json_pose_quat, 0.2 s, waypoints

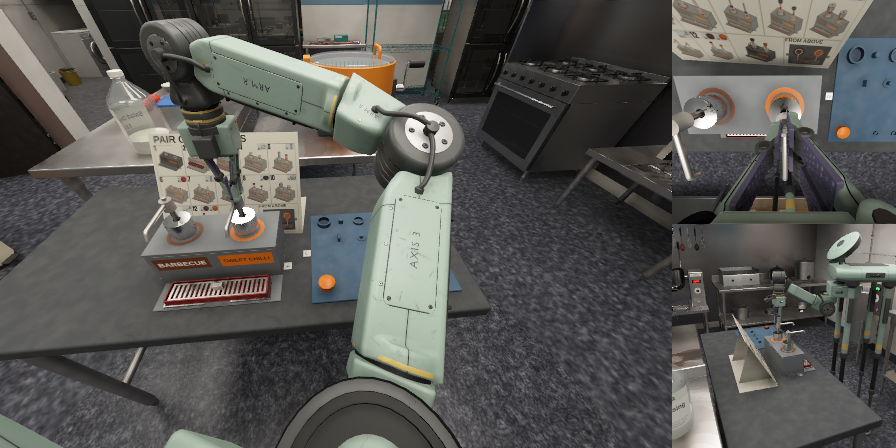R 563 363 1040, 1 1 -100, 38 -92 -1, 6. Base. Camera 232 23 1337, 69 22 -69, 30 -95 0
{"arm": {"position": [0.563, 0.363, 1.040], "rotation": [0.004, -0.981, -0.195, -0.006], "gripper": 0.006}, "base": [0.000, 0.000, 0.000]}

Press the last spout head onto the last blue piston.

{"arm": {"position": [0.565, 0.364, 1.034], "rotation": [-0.001, -0.979, -0.202, -0.002], "gripper": 0.000}}
